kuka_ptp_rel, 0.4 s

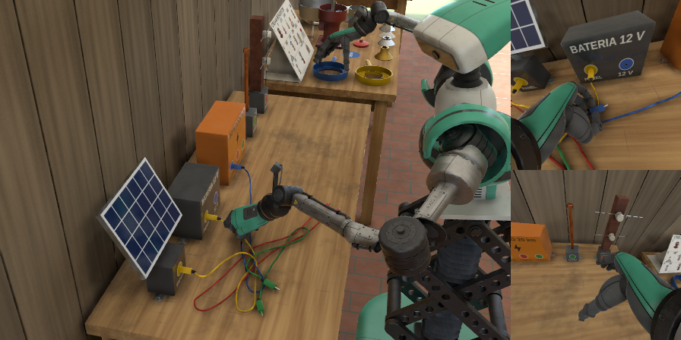R joints 114 109 -84 124 -91 67 -129, 425 -403 1083, 19 39 -90, 91 -42 0, 96, tips 15 -12 123, 21 106 124, 4 106 125, -13 107 122, -28 104 102. L joints 54 62 -60 105 44 -48 74, 571 229 835, 11 -39 -92, -96 -29 1, 1, tips 18 -38 105, 18 -63 107, 7 -45 63, -10 -42 56, -22 -41 51. Torso joints 231. Base. Camera 271 1429 1807, 19 -83 -53, -98 -22 0

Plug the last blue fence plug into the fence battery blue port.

L: PTP_REL {A1 1.25, A2 1.52, A3 1.29, A4 1.68, A5 2.64, A6 -1.87, A7 -1.16}
L: GRIP(0.0)
L: SET_index({index_x 0.5, index_y 1.7, index_z 0.1})
L: SET_ring({ring_x -0.1, ring_y -1.5, ring_z -0.3})
L: SET_little({little_x -0.5, little_y -1.2, little_z 0.0})
